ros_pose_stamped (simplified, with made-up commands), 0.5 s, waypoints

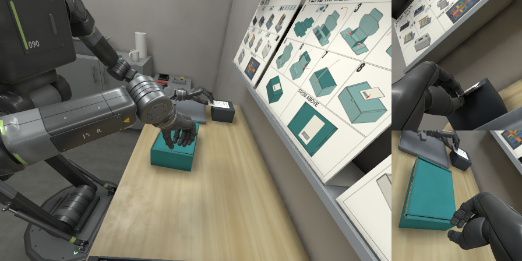R 501 -135 963, 5 9 -100, 45 89 10, 10, tips 15 35 125, 21 59 125, 4 60 125, -12 60 121, -27 62 109. L 617 342 899, 86 6 -50, -50 -3 -87, 0, tips 15 -41 124, 21 -56 125, 4 -56 126, -13 -53 122, -28 -51 109. Base. Camera 553 -571 1303, 1 84 -55, 99 7 13
right_pose: {position: {x: 0.5010, y: -0.1352, z: 0.9630}, orientation: {x: 0.230, y: 0.972, z: 0.048, w: 0.012}}
right_gripper: {position: 0.0097}
right_thumb: {thumb_x: 0.0150, thumb_y: 0.0345, thumb_z: 0.1248}
right_index: {index_x: 0.0208, index_y: 0.0587, index_z: 0.1250}
right_middle: {middle_x: 0.0040, middle_y: 0.0597, middle_z: 0.1249}
right_ring: {ring_x: -0.0123, ring_y: 0.0603, ring_z: 0.1214}
right_little: {little_x: -0.0273, little_y: 0.0621, little_z: 0.1092}
left_pose: {position: {x: 0.6169, y: 0.3418, z: 0.8992}, orientation: {x: -0.631, y: 0.593, z: -0.340, w: 0.367}}
left_gripper: {position: 0.0000}
left_thumb: {thumb_x: 0.0151, thumb_y: -0.0414, thumb_z: 0.1239}
left_index: {index_x: 0.0208, index_y: -0.0555, index_z: 0.1255}
left_middle: {middle_x: 0.0039, middle_y: -0.0555, middle_z: 0.1261}
left_ring: {ring_x: -0.0129, ring_y: -0.0533, ring_z: 0.1220}
left_little: {little_x: -0.0278, little_y: -0.0514, little_z: 0.1092}
base: {forward: 0.0000, left: 0.0000, turn_left: 0.000}

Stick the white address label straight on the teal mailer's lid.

right_pose: {position: {x: 0.5021, y: -0.1351, z: 0.9624}, orientation: {x: 0.231, y: 0.972, z: 0.048, w: 0.012}}
right_thumb: {thumb_x: 0.0151, thumb_y: 0.0345, thumb_z: 0.1248}
right_index: {index_x: 0.0208, index_y: 0.0594, index_z: 0.1252}
right_middle: {middle_x: 0.0040, middle_y: 0.0598, middle_z: 0.1248}
right_ring: {ring_x: -0.0123, ring_y: 0.0602, ring_z: 0.1215}
right_little: {little_x: -0.0274, little_y: 0.0620, little_z: 0.1092}
left_pose: {position: {x: 0.6167, y: 0.3425, z: 0.9120}, orientation: {x: -0.632, y: 0.593, z: -0.340, w: 0.366}}
left_thumb: {thumb_x: 0.0161, thumb_y: -0.0500, thumb_z: 0.1209}
left_index: {index_x: 0.0202, index_y: -0.0489, index_z: 0.1227}
left_middle: {middle_x: 0.0040, middle_y: -0.0500, middle_z: 0.1234}
left_ring: {ring_x: -0.0125, ring_y: -0.0507, ring_z: 0.1205}
left_little: {little_x: -0.0276, little_y: -0.0520, little_z: 0.1092}
base: {forward: 0.0001, left: 0.0000, turn_left: 0.000}
